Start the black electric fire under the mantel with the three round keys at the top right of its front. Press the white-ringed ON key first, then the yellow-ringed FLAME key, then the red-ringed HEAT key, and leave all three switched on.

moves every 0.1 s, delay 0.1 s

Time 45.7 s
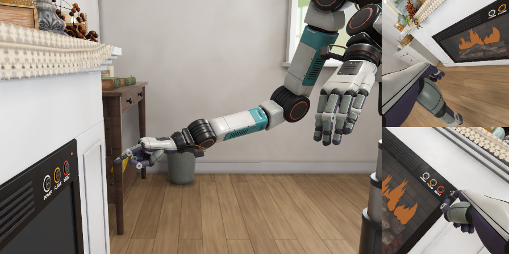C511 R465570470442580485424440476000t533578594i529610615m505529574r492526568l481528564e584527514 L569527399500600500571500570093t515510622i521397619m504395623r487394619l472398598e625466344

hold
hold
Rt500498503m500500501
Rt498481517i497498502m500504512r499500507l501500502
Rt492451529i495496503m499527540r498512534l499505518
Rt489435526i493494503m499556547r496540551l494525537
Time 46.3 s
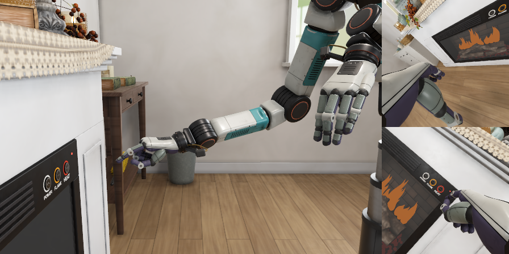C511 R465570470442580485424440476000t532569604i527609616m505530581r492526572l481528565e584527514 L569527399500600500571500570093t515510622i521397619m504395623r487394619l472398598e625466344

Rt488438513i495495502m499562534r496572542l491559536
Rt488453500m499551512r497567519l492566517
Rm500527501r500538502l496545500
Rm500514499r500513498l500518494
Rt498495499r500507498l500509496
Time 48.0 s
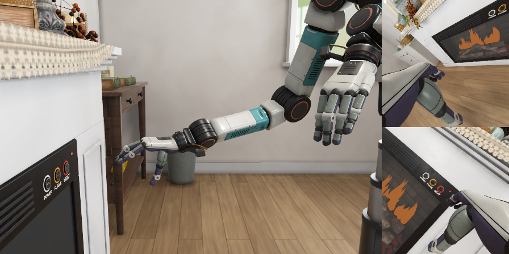C511 R465570470442580485424440476093t515490622i521604619m504605623r487606620l471601598e584527514 L569527399500600500571500570093t515510622i521397619m504395623r487394619l472398598e625466344

done
